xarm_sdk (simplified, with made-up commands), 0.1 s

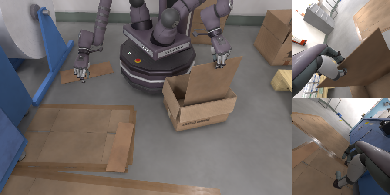R 637 183 343, 18 18 -97, 55 80 25, 27, tips 15 12 122, 15 72 122, 6 35 80, -9 32 71, -22 32 63. L 55 601 482, -20 10 -97, -29 -96 -4, 0, tips 16 -33 140, 24 -49 141, 8 -48 141, -9 -36 57, -23 -36 52. Camera 822 1099 1081, -39 -59 -71, -84 55 0
right.set_servo_cartesian([636.9, 183.2, 343.3, 165.6, 2.5, 144.6])
right.set_gripper_position(200)
right.move_thumb(15.4, 11.8, 121.6)
right.move_index(15.3, 72.2, 122.5)
right.move_middle(6.2, 35.0, 80.3)
right.move_ring(-9.0, 32.1, 70.6)
right.move_little(-22.3, 31.6, 63.0)
left.set_servo_cartesian([55.4, 600.6, 481.5, -177.4, 12.7, -16.3])
left.set_gripper_position(2)
left.move_thumb(16.3, -33.0, 139.9)
left.move_index(24.5, -48.6, 140.7)
left.move_middle(7.5, -48.0, 141.2)
left.move_ring(-8.9, -36.4, 57.4)
left.move_little(-23.1, -35.7, 51.8)

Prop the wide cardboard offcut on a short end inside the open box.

right.set_servo_cartesian([636.9, 183.3, 343.2, 165.6, 2.5, 144.6])
right.set_gripper_position(196)
right.move_thumb(15.4, 11.8, 121.5)
right.move_index(15.1, 71.5, 122.3)
right.move_middle(6.2, 35.0, 80.4)
right.move_ring(-9.0, 32.3, 70.1)
right.move_little(-22.2, 31.8, 62.5)
left.set_servo_cartesian([57.1, 607.1, 480.6, -178.0, 12.8, -16.4])
left.set_gripper_position(58)
left.move_thumb(15.3, -29.0, 138.9)
left.move_index(24.5, -53.6, 139.7)
left.move_middle(8.5, -53.0, 140.2)
left.move_ring(-8.9, -36.5, 57.4)
left.move_little(-23.1, -35.8, 51.8)
